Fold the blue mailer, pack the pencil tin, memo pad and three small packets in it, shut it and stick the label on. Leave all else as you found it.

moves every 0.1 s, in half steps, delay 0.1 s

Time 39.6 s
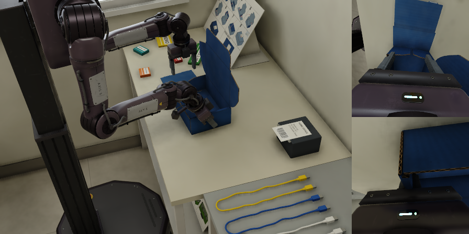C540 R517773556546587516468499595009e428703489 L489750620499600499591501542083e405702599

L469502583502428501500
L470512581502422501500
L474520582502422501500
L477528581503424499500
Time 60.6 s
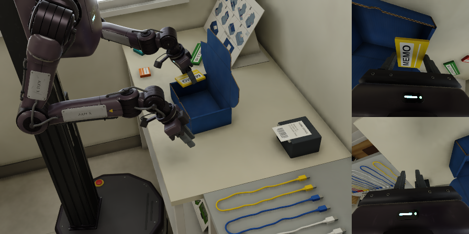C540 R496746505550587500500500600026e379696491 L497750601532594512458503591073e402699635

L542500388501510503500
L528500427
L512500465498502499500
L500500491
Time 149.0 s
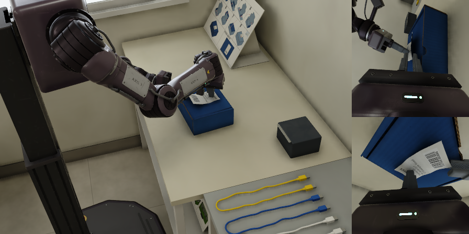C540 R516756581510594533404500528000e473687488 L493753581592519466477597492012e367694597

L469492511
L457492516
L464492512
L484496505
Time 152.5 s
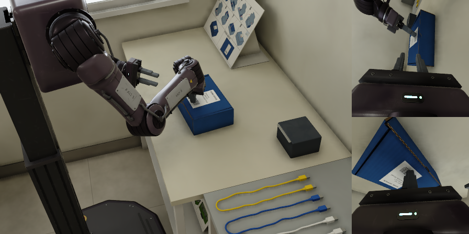C540 R498757575510594533404500528000e464695477 L464745596592519466477597492030e344678604

R497518496
hold
R499508497
R499498497
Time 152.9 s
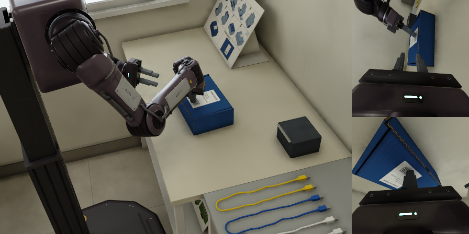C540 R498757575510594533404501528000e464695476 L464745596592519466477597492030e345678604

R500488500
R500478500
R497480496
hold
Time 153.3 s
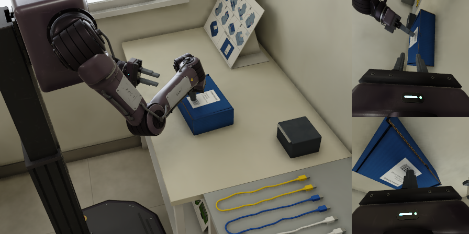C540 R498754575510594533404500528000e464695477 L464745596592519466477597492030e344678604

hold
hold
R535498512
R569498524
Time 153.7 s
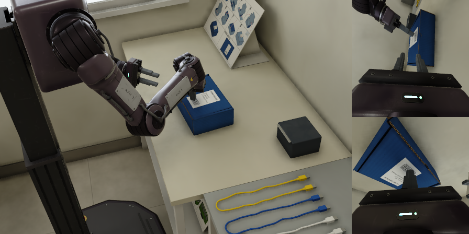C540 R499754575510594533404500528000e463695477 L464745596592519466477597492030e344678604

R582496526
R575498522
R545508513
R515520501
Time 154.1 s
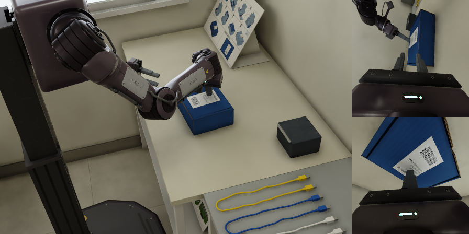C540 R516754581509594532404500528000e472689487 L464745596592519466477597492030e344678604

R497520494
R495514493
hold
R495514493
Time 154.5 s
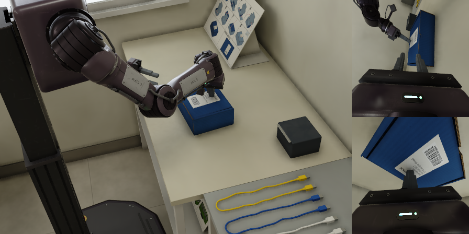C540 R516756581510594534404500528000e473687488 L464745596592519466477597492030e344678603

R497506494
R497496496
R497488496
R497480496
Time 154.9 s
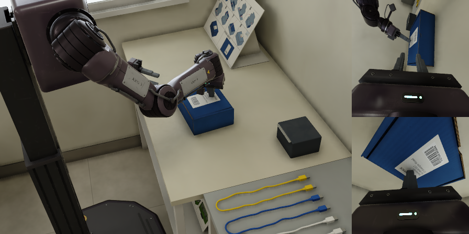C540 R516756581510594533404500528000e473688488 L464746596592519466477597492030e344679604

R497484496
hold
hold
hold
hold
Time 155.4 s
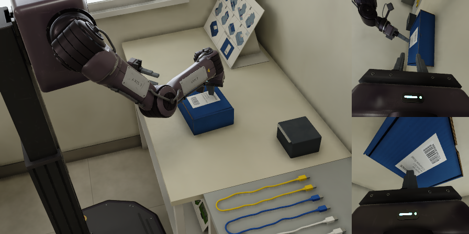C540 R516754581510594533404500528000e473688488 L464745596592519466477597492030e344678603

hold
R497498496
hold
R497498496
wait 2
R498466487500504500540
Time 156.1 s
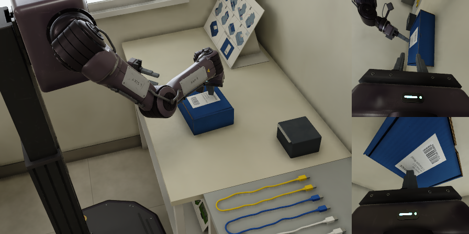C540 R516754581510594533404500528000e472688488 L464745596592519466477597492030e344678603

R497438476501510498540e495510484
R496442452501520498540e484520466
R493462428503530499540
R489476406504538497536
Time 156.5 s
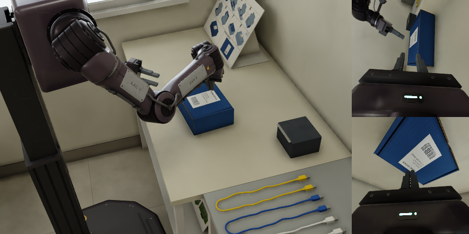C540 R516744576513594532407501536009e470691483 L464745596592519466477597492030e344678603

R489482390504544497500
R488484382504546497500
R488484382504546497500
R488484382504548497500
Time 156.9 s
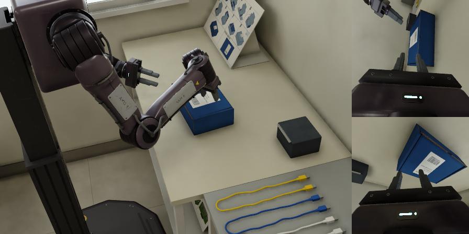C540 R514740554525592529422501563045e458698466 L464745596592519466477597492030e344678604

R488486387502546496500
R489488406502536496500
R494490431502528496500
R497496464
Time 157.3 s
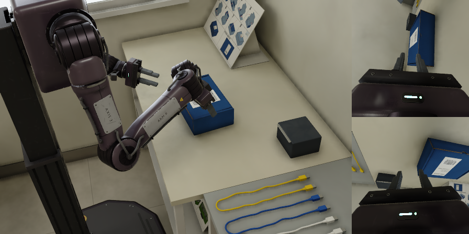C540 R511736531535591522446500584045e445699450 L464745596592519466477597492030e344679604

R498500487500504500500
hold
hold
hold
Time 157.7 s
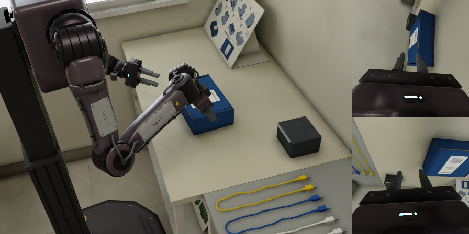C540 R511736526537591520452500588045e443699446 L464745596592519466477597492030e344679604

hold
hold
hold
hold
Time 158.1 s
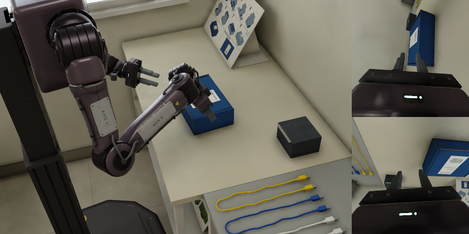C540 R511736526537591520452500588045e443699446 L464745596592519466477597492030e344679604

hold
hold
hold
hold
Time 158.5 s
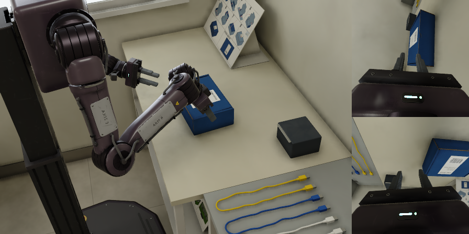C540 R511736526537591520452500588045e443699446 L464745596592519466477597492030e344679604

done
